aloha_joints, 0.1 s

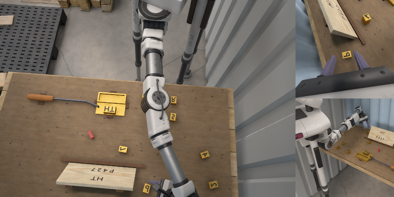R joints -20 94 -106 30 -102 109 127, 846 277 873, 9 -59 -81, -99 -15 0, 56. Torso joints 576. Base. Camera 834 255 1878, -31 -15 -94, -44 90 0
[-0.355, 1.642, -1.852, 0.528, -1.786, 1.898, 2.214, 0.51, 0.576, 0.000, 0.000, 0.000]

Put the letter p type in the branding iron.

[-0.320, 1.636, -1.850, 0.585, -1.784, 1.891, 2.243, 0.51, 0.576, 0.000, 0.000, 0.000]
